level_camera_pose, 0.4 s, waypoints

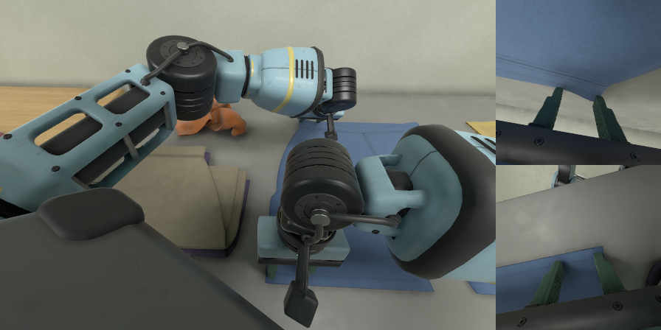R 69 356 75, -1 99 -17, -100 0 4, 45. L 202 351 511, 5 77 64, -100 0 8, 45. Base. Head 32 48. Camera 377, 0 75 66, 100 0 0
R517589269499599483400500504045 L550588378505577564400500508045 B500500500 E500500

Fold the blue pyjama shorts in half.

R517590269 L550589378
